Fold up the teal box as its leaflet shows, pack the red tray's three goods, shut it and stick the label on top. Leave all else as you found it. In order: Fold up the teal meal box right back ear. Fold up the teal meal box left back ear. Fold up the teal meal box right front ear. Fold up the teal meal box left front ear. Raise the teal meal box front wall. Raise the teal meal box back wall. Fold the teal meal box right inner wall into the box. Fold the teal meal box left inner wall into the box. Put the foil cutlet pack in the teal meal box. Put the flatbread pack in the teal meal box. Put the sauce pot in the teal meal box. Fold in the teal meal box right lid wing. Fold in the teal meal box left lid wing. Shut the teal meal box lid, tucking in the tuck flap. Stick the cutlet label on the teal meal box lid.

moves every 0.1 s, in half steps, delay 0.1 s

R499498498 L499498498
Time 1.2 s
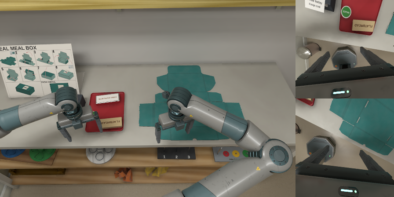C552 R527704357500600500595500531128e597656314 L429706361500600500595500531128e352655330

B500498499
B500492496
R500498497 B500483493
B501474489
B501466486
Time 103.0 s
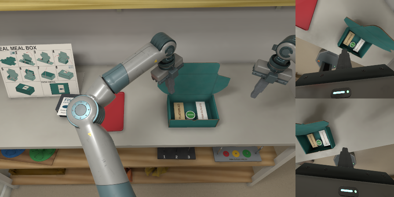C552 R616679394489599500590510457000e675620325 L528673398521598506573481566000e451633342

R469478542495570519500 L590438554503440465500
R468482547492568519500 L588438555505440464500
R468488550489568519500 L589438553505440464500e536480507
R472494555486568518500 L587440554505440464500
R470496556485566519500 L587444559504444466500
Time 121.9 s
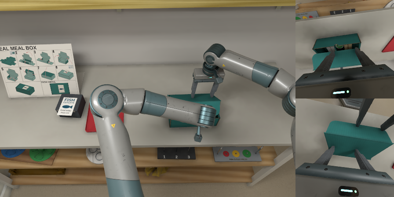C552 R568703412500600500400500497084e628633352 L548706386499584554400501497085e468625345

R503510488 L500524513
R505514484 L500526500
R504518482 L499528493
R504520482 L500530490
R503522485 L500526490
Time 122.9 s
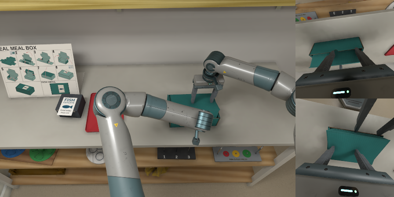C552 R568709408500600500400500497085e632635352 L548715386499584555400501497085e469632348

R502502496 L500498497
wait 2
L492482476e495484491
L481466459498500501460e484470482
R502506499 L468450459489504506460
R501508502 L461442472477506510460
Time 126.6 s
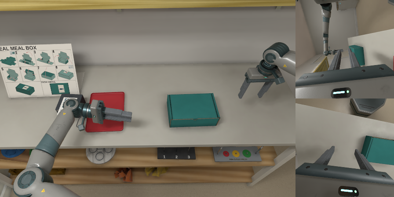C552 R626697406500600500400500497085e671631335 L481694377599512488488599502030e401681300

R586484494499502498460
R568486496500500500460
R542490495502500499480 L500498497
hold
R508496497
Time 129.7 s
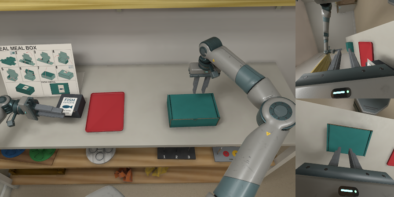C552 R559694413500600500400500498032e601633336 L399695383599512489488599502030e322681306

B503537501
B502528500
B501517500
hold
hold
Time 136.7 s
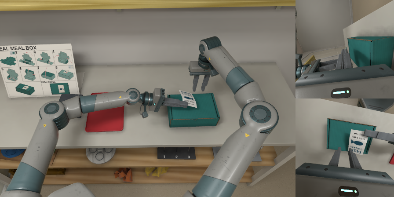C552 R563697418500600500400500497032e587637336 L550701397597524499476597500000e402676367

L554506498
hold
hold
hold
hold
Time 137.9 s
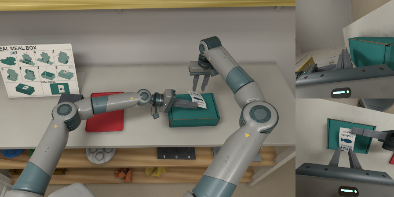C552 R563697418500600500400500497032e587637336 L559702397597524499476597500000e415676366

hold
R498508497 L498506497
R498518497 L499516496
R498532497 L498528494
R496540498 L499536493
R496546498 L500542490
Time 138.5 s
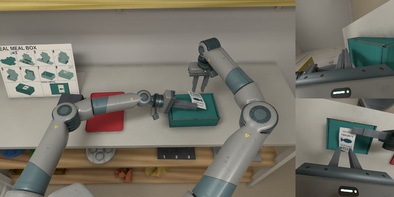C552 R563700418500600500400500497032e587638336 L559704397597524499476597500000e415678366

R496548498e503520508 L499542488
R498548497e503520508 L499536488
R498546497e504520505 L497528490
R498544497e501522507 L497516492
R498538497
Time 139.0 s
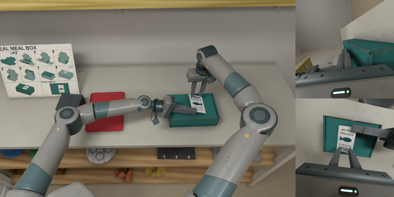C552 R562709418500600500400500497032e589642337 L559712396597524499476597500000e415684365

R498534497
R498532497 L498498497
R498526497
R498520497
hold
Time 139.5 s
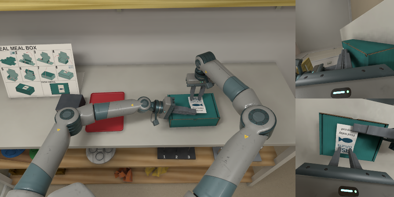C552 R562717418500600500400500497032e590645337 L559714395597524500476597500000e415685365

L499498496500500500513
R499512498
hold
hold
L498498501
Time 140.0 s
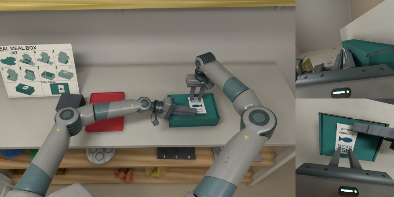C552 R562717418500600501400500497032e590645337 L559713395597524500476597500013e415685365

L498492501
L496486495
L489482473
L478482449
R498500497 L458478442
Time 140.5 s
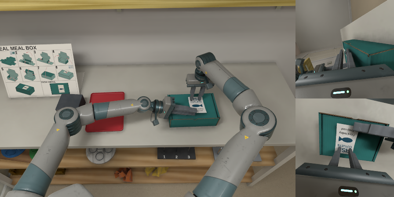C552 R562717418500600501400500497032e590645337 L559712394597524500476597500013e414684366

R496488495 L440474448500500500527
R498480481 L427468461
R499474466 L423466466
R500476447 L430466471
R500490442 L443474476
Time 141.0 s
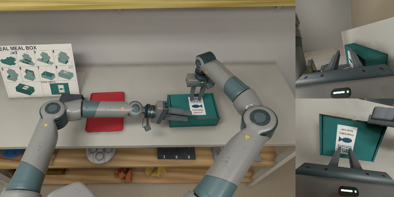C552 R562715417500600500400500497032e591644335 L548707385597524500476597500040e401674367

R499508453 L465484484
R500524470
R498528484
R499526493
hold
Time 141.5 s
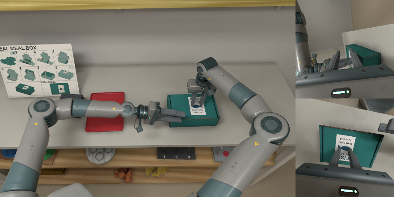C552 R563717408500600500400500497032e597645330 L541704382597524500476597500040e393670367

R498510497
R499496496
R498482491
R500476470e507486487
R498476448
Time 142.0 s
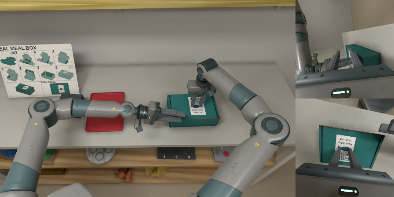C552 R563717408500600501400500497032e597645330 L541705382597524500476597500040e393671367

R499492440
R500512447 L498496497
R500526467
R498528484
R498518494
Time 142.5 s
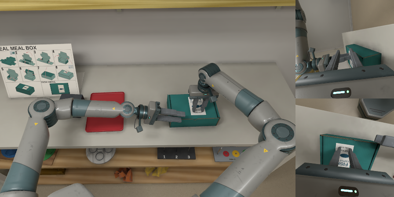C552 R563717399500600501400500497032e602644323 L541704382597524500476597500040e393670367

R496508495
R498486497
R501460494
R517426492
R536400487
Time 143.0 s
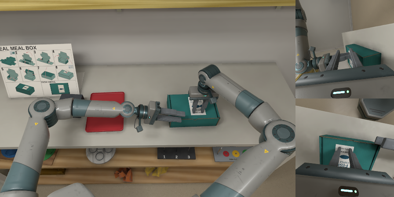C552 R563717399500600500400500497032e602645323 L541705382597524500476597500040e393671367

R562398479e513470467
R582412475e517478464
R583430476e517484467
R568448480
R541466488
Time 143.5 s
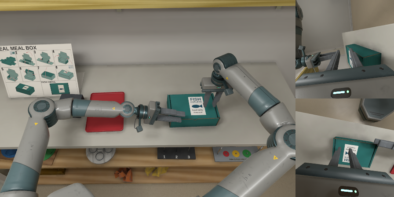C552 R575699395500600500400500497032e606640316 L541704382597524500476597500040e393670367

hold
R505492496
hold
hold
hold
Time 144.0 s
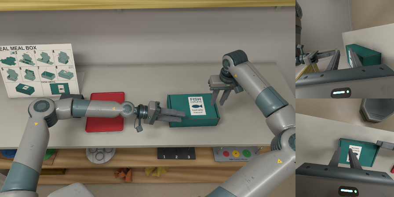C552 R581695394500600500400500497032e607639314 L541704382597524500476597500040e393670367

hold
hold
hold
hold
hold
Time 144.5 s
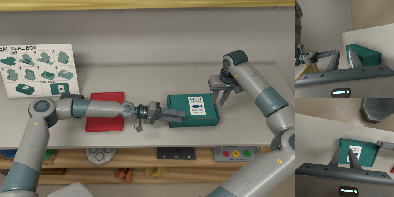C552 R581695394500600500400500497032e607639314 L541704382597524500476597500040e393670367

done
